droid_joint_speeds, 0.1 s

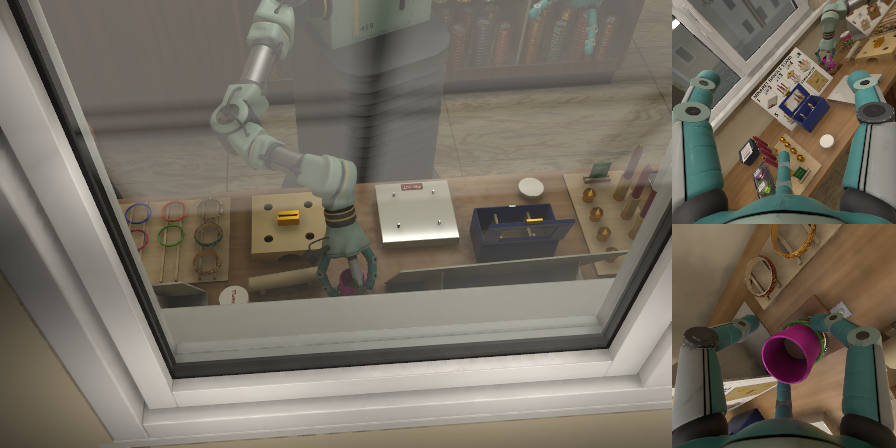R joints 75 43 -65 76 -149 90 9, 699 -358 84, 52 -7 -85, -85 10 -53, 65, tips 0 -40 146, 36 21 147, -35 20 147. L joints 14 69 20 126 131 -54 77, 434 275 350, 60 -79 -7, -79 -59 -15, 142, tips 0 82 147, 71 -41 147, -71 -41 147. Torso joints 255. Base. Camera 1416 -694 1294, -57 24 -78, 41 91 -2

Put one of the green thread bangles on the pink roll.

[-0.07, 0.00, 0.01, -0.01, -0.01, -0.08, 0.04, 0.65, 0.000, 0.000, 0.000, 0.000, 0.000, 0.000, 0.000, 0.000, 0.000, 0.00, 0.00, 0.00, 0.00, 0.00, 0.00, 0.00, 0.00, 0.000, 0.000, 0.000, 0.000, 0.000, 0.000, 0.000, 0.000, 0.000, 0.000, 0.000, 0.000, 0.00]
